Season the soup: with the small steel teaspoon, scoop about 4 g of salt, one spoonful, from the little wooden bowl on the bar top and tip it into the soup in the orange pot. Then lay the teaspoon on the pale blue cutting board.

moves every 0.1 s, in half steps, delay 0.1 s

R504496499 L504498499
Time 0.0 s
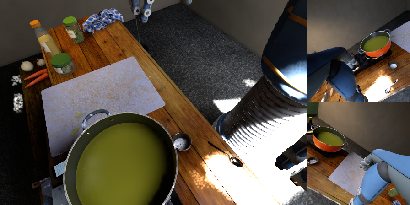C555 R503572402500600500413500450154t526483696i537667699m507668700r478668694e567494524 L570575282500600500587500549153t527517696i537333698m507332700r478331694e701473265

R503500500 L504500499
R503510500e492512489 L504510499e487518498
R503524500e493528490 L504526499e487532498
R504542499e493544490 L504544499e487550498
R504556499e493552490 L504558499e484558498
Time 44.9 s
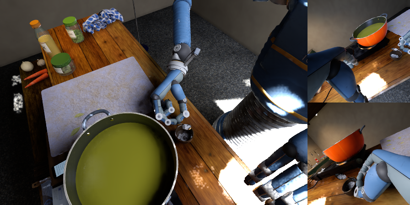C555 R511650330532543416407498464000t529562676i534584679m511572604r482568593e539606506 L570612281500600500587500549153t527517696i537333698m507332700r478331694e701510265

R498492504504502504500
R493490513519500515500e490458490
R490488515528500520500e483418483
R490484515535500525500e482400478
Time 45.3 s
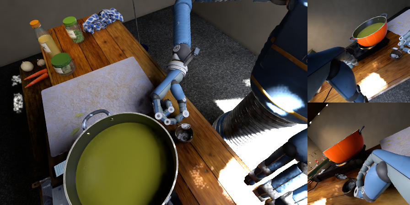C555 R509650332529550418407495464000t529562676i534584679m511572604r482568593e539604506 L570612281500600500587500549153t527517696i537333698m507332700r478331694e701510266

R488484517539500526500e481390468
R490482515542500526500
R491480514542498526500
R494480511542498526500
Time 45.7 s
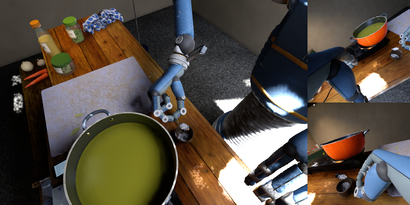C555 R506648335520570431408489463000t529562676i534584679m511572604r482568593e537587502 L570612281500600500587500549153t527517696i537333698m507332700r478331694e701509266

R497478508543498528500e491394436
R497476506543500528500e494394431
R499474501543500528500
R500474500543500528500
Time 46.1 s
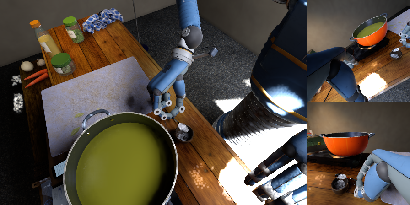C555 R505646337508586449410484460000t529562676i534584679m511572604r482568593e536571494 L570613281500600500587500550153t527517696i537333698m507332700r478331694e701510266

R503474497543500528500
R504476496542500529500
R507476493542500529500
R510480490542498529500
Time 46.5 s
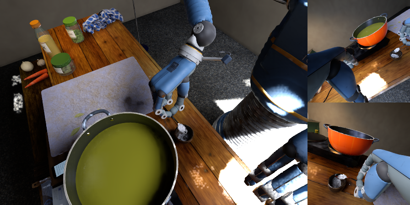C555 R504644338493595470413479455000t529562676i534584679m511572604r482568593e537558481 L570612281500600500587500550153t527517696i537333698m507332700r478331694e701510266

R510484487543500528500
R512490486543500528500
R513494485542500526500e521454380
R516496482540500528500e522464382
